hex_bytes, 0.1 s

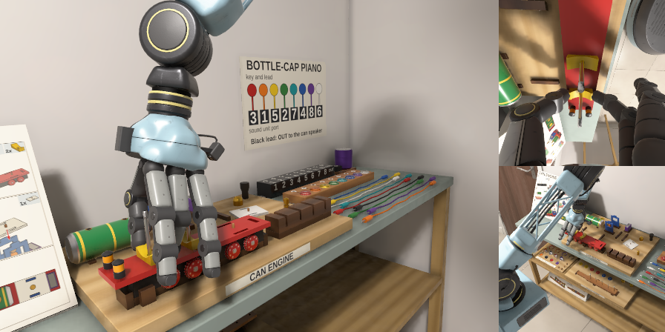R -145 182 435, -19 97 -16, 67 1 -74, 39, tips 0 -34 176, 30 100 175, 0 28 178, -30 99 175. Camera 280, -1 19 98, 100 6 0

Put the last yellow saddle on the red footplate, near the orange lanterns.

800800800800800800BEF8007E080680080080080082E807800800800
